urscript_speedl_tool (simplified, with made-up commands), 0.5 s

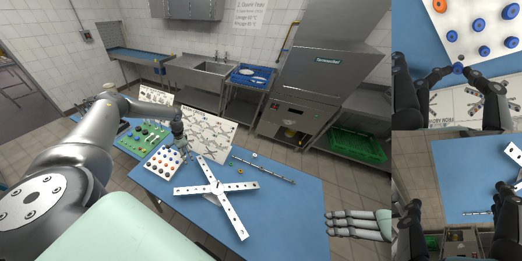R 451 449 49, 0 100 0, -86 0 50, 126, tips 0 -75 145, 23 74 147, 0 74 147, -23 74 147. L -95 708 533, 5 100 -5, -57 7 82, 17, tips 0 19 144, 23 -91 138, 0 -15 146, -23 -91 139. Base. Head 30 43. Camera 785, 0 69 73, 100 0 0

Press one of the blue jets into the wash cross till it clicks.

right: speedl(in_tool([-0.001, -0.001, 0.001, 0.00, 0.00, 0.00]), a=5)
right: rq_move(0)
right: set_thumb([0.000, 0.000, 0.000])
right: set_index([0.000, 0.000, 0.000])
right: set_middle([0.000, 0.000, 0.000])
right: set_ring([0.000, 0.000, 0.000])
left: speedl(in_tool([-0.152, -0.201, -0.065, 0.01, 0.03, 0.22]), a=5)
left: rq_move(251)
left: set_thumb([0.000, 0.000, 0.000])
left: set_index([0.000, 0.007, 0.004])
left: set_middle([0.000, 0.000, 0.000])
left: set_ring([0.000, 0.007, 0.004])
set_base([0.000, 0.000, 0.000])
set_head([0.00, 0.00])
